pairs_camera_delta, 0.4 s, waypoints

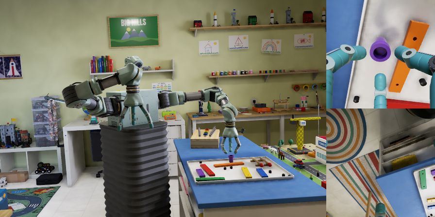R -130 77 1396, 5 99 11, 77 -11 63, 142, tips 0 -82 147, 71 41 147, -71 41 147. L 410 259 1847, 5 99 11, 75 4 -66, 44, tips 0 30 147, 26 -15 147, -26 -15 147. Base. Camera 557, -5 -99 -11

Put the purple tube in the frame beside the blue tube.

R: position x=+0 y=+0 z=+0 rotation rx=+0.1 ry=+0.0 rz=+0.0 | L: position x=+1 y=+22 z=+3 thumb thumb_x=+0 thumb_y=+0 thumb_z=+0 index index_x=+0 index_y=+0 index_z=+0 middle middle_x=+0 middle_y=+0 middle_z=+0 | base forward=+0 left=+0 turn_left=+0.0
